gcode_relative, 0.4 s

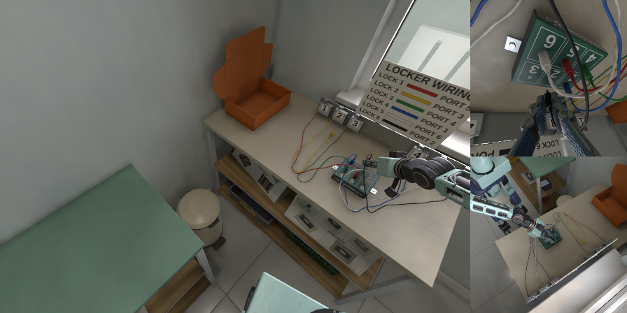R 674 -48 862, 61 28 -74, -41 91 1, 13. Base. Camera -13 171 1537, 55 29 -78, 47 -88 0

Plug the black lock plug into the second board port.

G91 G1 X-9.4 Y2.9 Z-6.0 A-0.9 B0.7 C-0.5 S0.0
